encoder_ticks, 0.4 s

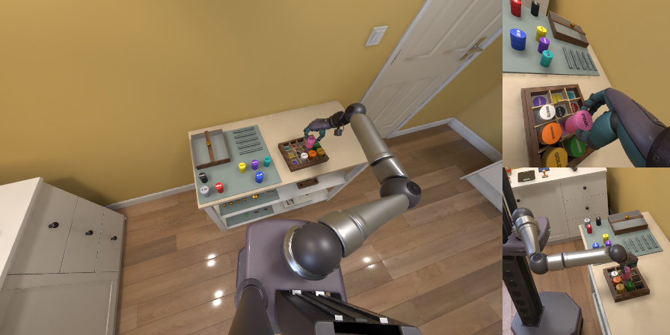R joints 60 97 96 70 -68 73 -58, 612 -141 129, -1 -1 -100, 44 90 -1, 33, tips 15 23 124, 25 70 125, 5 70 125, -10 42 56, -22 42 51. Torso joints 743. Base. Camera 11 155 813, 51 2 -86, 4 -100 0
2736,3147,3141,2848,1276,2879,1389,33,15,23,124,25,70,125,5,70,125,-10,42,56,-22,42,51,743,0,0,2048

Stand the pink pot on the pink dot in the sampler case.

2731,3167,3125,2840,1269,2863,1370,18,20,64,106,21,47,117,5,48,116,-11,42,56,-21,41,51,742,0,0,2048
